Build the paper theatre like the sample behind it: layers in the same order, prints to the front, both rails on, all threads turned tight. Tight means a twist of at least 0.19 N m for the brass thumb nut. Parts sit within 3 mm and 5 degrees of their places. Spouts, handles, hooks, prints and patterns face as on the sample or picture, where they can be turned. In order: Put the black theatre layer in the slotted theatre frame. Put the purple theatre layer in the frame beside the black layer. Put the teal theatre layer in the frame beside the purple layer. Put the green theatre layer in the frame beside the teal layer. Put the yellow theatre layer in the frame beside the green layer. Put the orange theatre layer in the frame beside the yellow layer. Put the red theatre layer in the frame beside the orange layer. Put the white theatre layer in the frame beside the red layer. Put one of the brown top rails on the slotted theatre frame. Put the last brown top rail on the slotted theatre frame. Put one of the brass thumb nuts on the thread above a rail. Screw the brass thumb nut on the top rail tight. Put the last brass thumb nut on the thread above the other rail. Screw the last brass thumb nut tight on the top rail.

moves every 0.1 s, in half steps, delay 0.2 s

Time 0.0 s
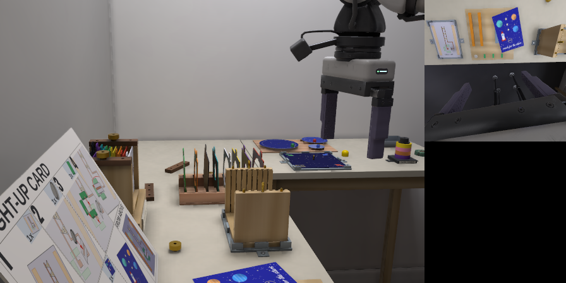C514 R553540404499600500471499596110e628504359

hold
B502498497
B507492487
B514485475
B520477463
B525470452
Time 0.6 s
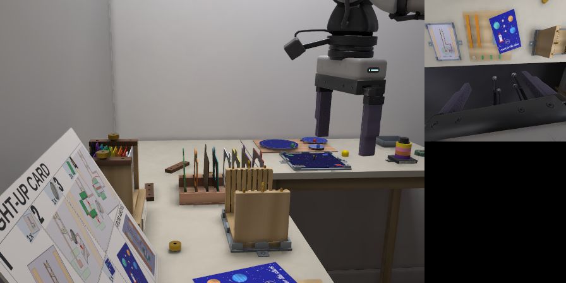C514 R548540412499600501474499597110e621504364

B529464444
B532461439
B534459436
B534459434
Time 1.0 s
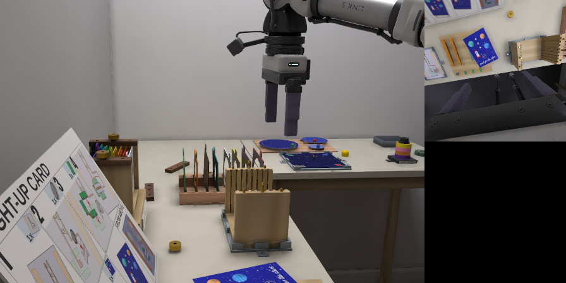C514 R526540450499600501490499600110e591504390

B533460436
B530463441
B526468449
B522474458
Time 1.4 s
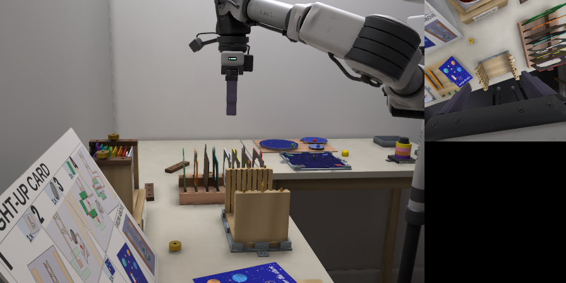C514 R509540498499600500509500600110e561504427

B517481468
B510488480
B504496493
hold
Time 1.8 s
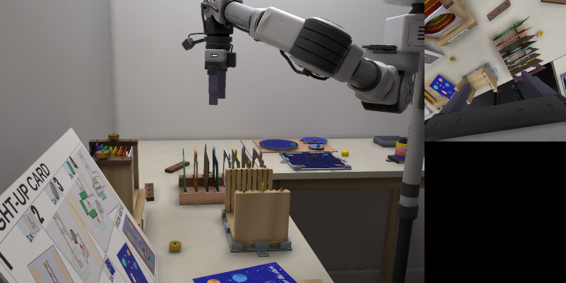C514 R504540525499600500520500598110e549504448

hold
hold
hold
hold
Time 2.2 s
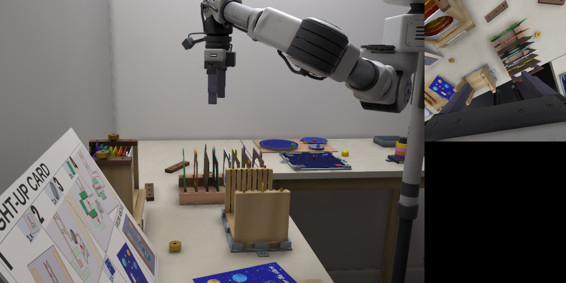C514 R504540524499600501519499598110e549504448

hold
R499504503500494500460
R498506508500488500460
R497510514500482500460
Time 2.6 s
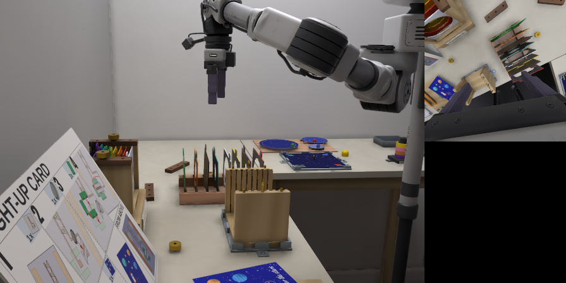C514 R504540524499600501518499598110e549504448

R494514518500474500500
R494518520500468500460
R493520523500464500460
R494520525500462500460
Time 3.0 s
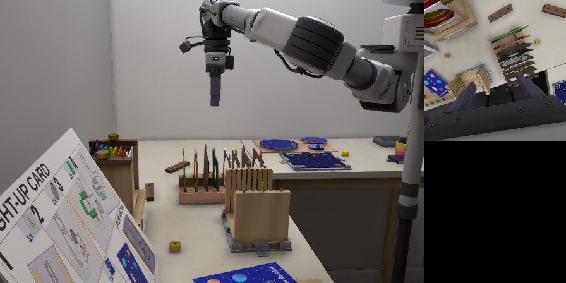C514 R503543528499600501499499600073e547503450

R494520525500462500460
R494520525501462502460
R494520525501462502460
R494520525500464500500
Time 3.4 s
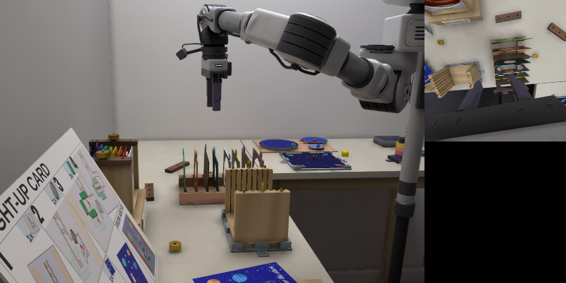C514 R502548534499600501471499596044e545501454

R494520525500464500500
R494520525500462500500
R494520525500462500500
R494520525500462500500
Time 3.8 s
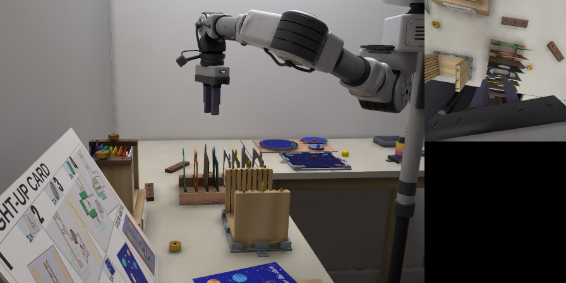C514 R500553540499600500442499582019e542500458

R494520525501464502500
R494520525501464502500e485504518
R494520525500462500500e477526516
R492520526502462499500e479526515
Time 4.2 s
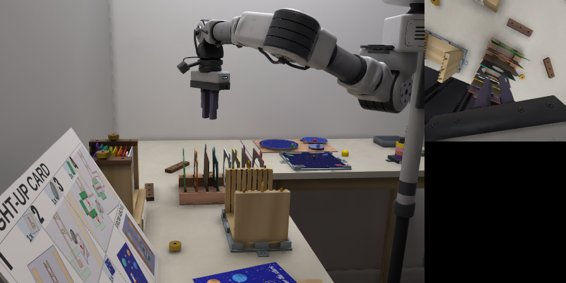C514 R499557544499600500424499565019e539500462

R492520526500462500500e484510519
R494520525500462500500
R494520525501464502500
R493520523501464502500
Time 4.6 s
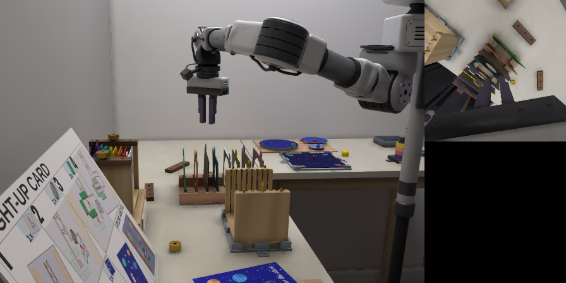C514 R498561550499600500409499541019e535503467

R494520525500462500500
R494520525500462500500
R494520525500464500500
R495524522500466500500
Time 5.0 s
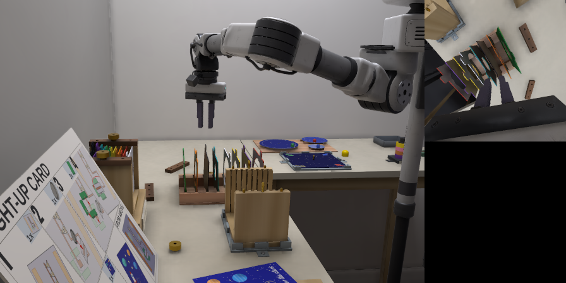C514 R496566555499600500401499514019e532503471

R494528520501470502500
R497534514501480502500
R500536507500490500500
R499524503
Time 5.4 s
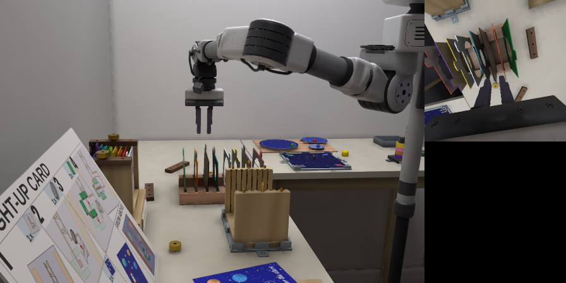C514 R495572560499600501400499492019e530504475

R498510501
hold
hold
hold
